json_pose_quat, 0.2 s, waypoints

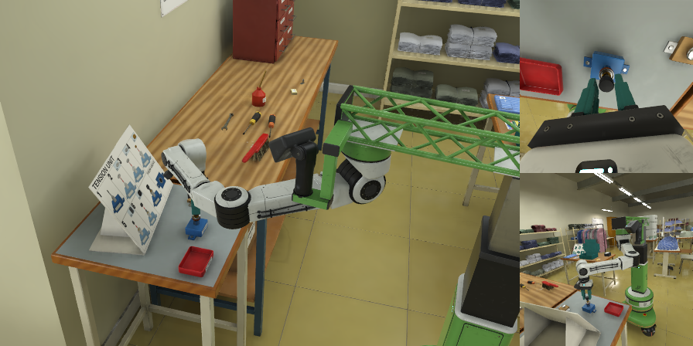R 872 0 101, 0 0 -100, 49 -87 0, 31. Base. Camera 154 1249 1171, 30 -78 -54, -93 -38 3
{"arm": {"position": [0.872, 0.000, 0.101], "rotation": [0.002, -0.968, -0.251, 0.001], "gripper": 0.031}, "base": [0.000, 0.000, 0.000]}

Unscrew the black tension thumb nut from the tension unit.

{"arm": {"position": [0.873, 0.000, 0.101], "rotation": [0.002, -0.999, -0.053, 0.000], "gripper": 0.013}}
